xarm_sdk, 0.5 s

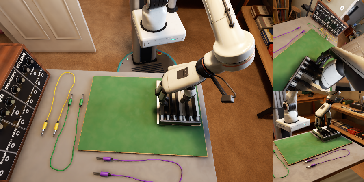R 653 -64 960, 3 13 -99, -29 -95 -13, 46, tips 21 38 176, 35 106 179, 9 103 179, -14 57 94, -30 56 84. Camera 894 -259 1545, -47 7 -88, 20 98 -3
arm.set_servo_cartesian([652.9, -64.0, 959.6, -172.3, 0.4, -16.8])
arm.set_gripper_position(285)
arm.move_thumb(20.8, 37.7, 176.4)
arm.move_index(35.1, 106.0, 179.4)
arm.move_middle(9.2, 103.4, 178.9)
arm.move_ring(-13.9, 57.2, 93.9)
arm.move_little(-30.1, 55.9, 84.1)

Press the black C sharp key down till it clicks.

arm.set_servo_cartesian([621.6, -18.3, 1043.9, -172.2, 0.4, -16.7])
arm.set_gripper_position(315)
arm.move_thumb(20.9, 30.8, 176.3)
arm.move_index(33.9, 103.2, 178.1)
arm.move_middle(8.9, 102.3, 177.7)
arm.move_ring(-14.0, 57.3, 93.2)
arm.move_little(-30.2, 55.9, 84.1)
